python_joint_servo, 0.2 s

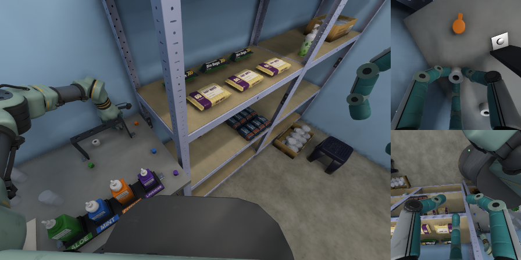R joints -29 130 89 124 -79 131 119, 228 -219 1315, 0 0 -100, -8 100 0, 45, tips 0 -31 147, 26 15 146, -26 15 146. L joints 88 42 -117 59 -98 69 -134, 614 411 867, 11 2 -99, -65 -75 -9, 23, tips 0 20 145, 17 -9 145, -17 -10 146. Torso joints 412. Base. Camera 103 3 1444, 65 2 -76, 4 -100 0
right.servo_j([-0.510, 2.268, 1.554, 2.162, -1.376, 2.280, 2.077])
right.gripper.move(0.045)
right.move_thumb(0.000, -0.031, 0.147)
right.move_index(0.026, 0.015, 0.146)
right.move_middle(-0.026, 0.015, 0.146)
left.servo_j([1.539, 0.734, -2.045, 1.031, -1.707, 1.207, -2.347])
left.gripper.move(0.023)
left.move_thumb(0.000, 0.020, 0.145)
left.move_index(0.017, -0.009, 0.145)
left.move_middle(-0.017, -0.010, 0.146)
torso.move(0.412)
base.move(0.000, 0.000, 0.000)

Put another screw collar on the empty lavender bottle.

right.move_index(0.026, 0.016, 0.147)
right.move_middle(-0.026, 0.016, 0.147)
left.servo_j([1.602, 0.753, -2.058, 1.075, -1.718, 1.255, -2.347])
left.gripper.move(0.008)
left.move_thumb(0.000, 0.005, 0.138)
left.move_index(-0.003, 0.002, 0.134)
left.move_middle(0.003, 0.002, 0.134)
base.move(0.000, 0.000, -0.001)
